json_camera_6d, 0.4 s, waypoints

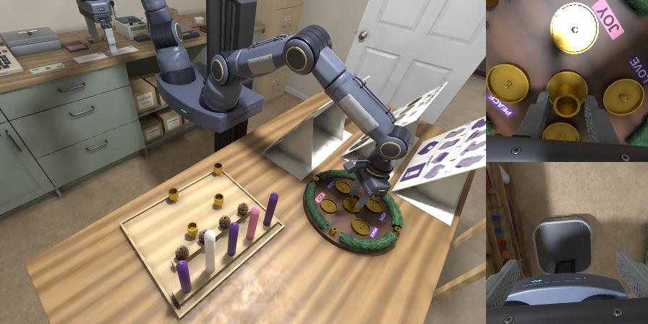R -441 -376 774, -9 71 70, -71 -53 46, 110. L 353 111 758, -8 72 69, -9 -70 71, 39. Base. Camera 643, 9 -71 -69
{"right": {"position": [-0.441, -0.376, 0.774], "rotation": [-0.696, 0.458, -0.553, -0.713, -0.532, 0.457], "gripper": 0.110}, "left": {"position": [0.353, 0.111, 0.758], "rotation": [-0.993, 0.001, -0.119, -0.086, -0.699, 0.710], "gripper": 0.039}, "base": [0.000, 0.000, 0.000]}

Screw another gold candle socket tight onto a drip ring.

{"right": {"position": [-0.441, -0.376, 0.775], "rotation": [-0.697, 0.457, -0.553, -0.713, -0.531, 0.459], "gripper": 0.110}, "left": {"position": [0.312, 0.071, 0.718], "rotation": [-0.907, 0.230, -0.352, -0.411, -0.657, 0.632], "gripper": 0.039}, "base": [0.000, 0.000, -0.001]}
